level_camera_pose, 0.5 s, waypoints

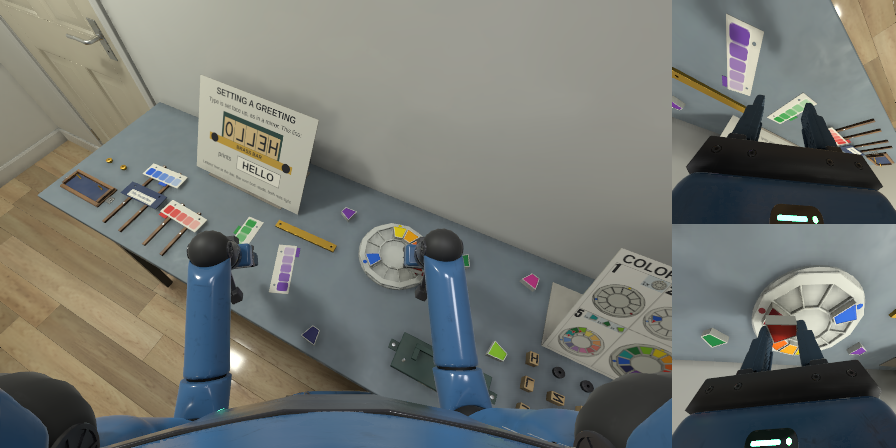R 208 773 380, 0 95 31, -100 -2 6, 36. L -236 739 367, -2 93 36, -99 2 -11, 53. Base. Head 0 57. Camera 848, 0 84 54, 100 0 0
R552693345500595531400498506036 L441685342498593536401502489053 B500500500 E500500

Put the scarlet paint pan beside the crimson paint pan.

R559698355507595531403500523026
